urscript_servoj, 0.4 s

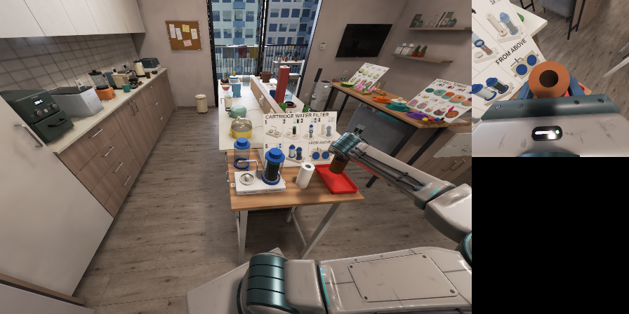R joints 123 59 96 113 -108 58 -109, 327 -544 185, 34 -71 -62, -90 -43 1, 57. Torso joints 499. Base. Camera 3 116 621, 72 -30 -63, -39 -92 0
servoj([2.1528, 1.0382, 1.6803, 1.9795, -1.8892, 1.0205, -1.8978])
rq_move(123)
set_torso([0.499])
set_base([0.000, 0.000, 0.0000])

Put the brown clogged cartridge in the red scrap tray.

servoj([2.0898, 1.1181, 1.5477, 1.9613, -2.1001, 1.0314, -1.7410])
rq_move(147)
set_torso([0.500])
set_base([0.000, 0.000, 0.0004])
